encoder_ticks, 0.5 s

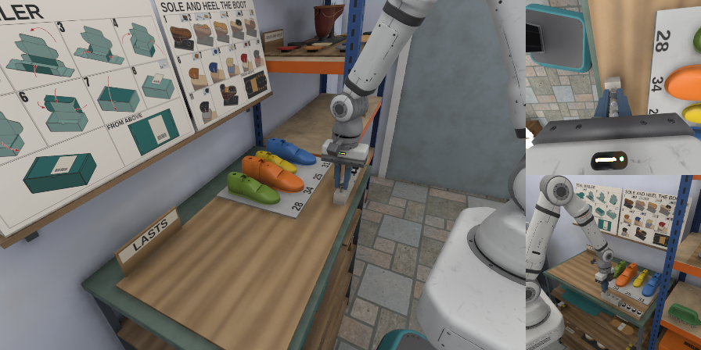R joints 6 22 131 0 27 -111, 445 -43 71, 0 0 -100, 97 25 0, 13. Torso joints 482. Base. Camera 145 565 501, 61 -61 -51, -73 -68 -7
2121,2301,3537,2046,2354,790,13,482,0,0,2048

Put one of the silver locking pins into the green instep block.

2079,2266,3449,2046,2476,1003,0,482,0,0,2048
